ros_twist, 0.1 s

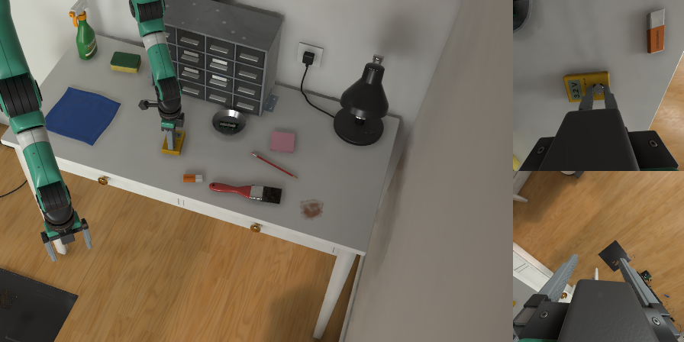R 411 -201 147, 0 0 -100, 0 -100 0, 80. L 90 194 34, 0 0 -100, 84 -55 0, 18. Base. Camera 1319 -216 1619, -52 31 -80, 43 90 7

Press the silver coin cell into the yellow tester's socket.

right_twist: {linear: {x: 0.000, y: 0.000, z: 0.000}, angular: {x: 0.00, y: 0.00, z: 0.00}}
right_gripper: {position: 0.080}
left_twist: {linear: {x: 0.000, y: 0.000, z: 0.000}, angular: {x: 0.00, y: 0.00, z: 0.00}}
left_gripper: {position: 0.000}
cmd_vel: {linear: {x: 0.000, y: 0.000}, angular: {z: 0.00}}
